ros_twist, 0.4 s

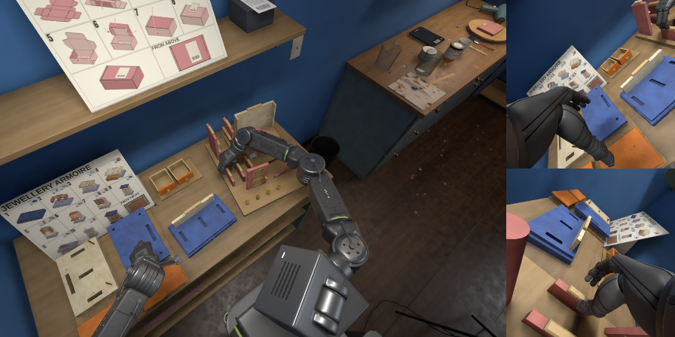R 632 -168 106, 0 0 -100, 15 99 0, 32, tips 13 17 104, 20 61 105, 6 61 105, -8 34 55, -18 33 50. L 424 244 246, 0 0 -100, -100 0 0, 81, tips 13 10 103, 18 -89 104, 3 -90 105, -11 -90 102, -24 -88 86. Base. Camera 115 125 1069, 40 -34 -85, -60 -80 4

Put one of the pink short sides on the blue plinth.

right_twist: {linear: {x: 0.000, y: 0.001, z: -0.025}, angular: {x: 0.00, y: 0.00, z: 0.00}}
right_gripper: {position: 0.028}
right_thumb: {thumb_x: 0.000, thumb_y: 0.007, thumb_z: 0.000}
right_index: {index_x: 0.000, index_y: -0.007, index_z: 0.000}
right_middle: {middle_x: 0.000, middle_y: -0.007, middle_z: 0.000}
right_ring: {ring_x: 0.000, ring_y: 0.000, ring_z: 0.000}
right_little: {little_x: 0.000, little_y: 0.000, little_z: 0.000}
left_twist: {linear: {x: 0.000, y: 0.000, z: 0.000}, angular: {x: 0.00, y: 0.00, z: 0.00}}
left_gripper: {position: 0.081}
left_thumb: {thumb_x: 0.000, thumb_y: 0.000, thumb_z: 0.000}
left_index: {index_x: 0.000, index_y: 0.000, index_z: 0.000}
left_middle: {middle_x: 0.000, middle_y: 0.000, middle_z: 0.000}
left_ring: {ring_x: 0.000, ring_y: 0.000, ring_z: 0.000}
left_little: {little_x: 0.000, little_y: 0.000, little_z: 0.000}
cmd_vel: {linear: {x: 0.000, y: 0.000}, angular: {z: 0.000}}
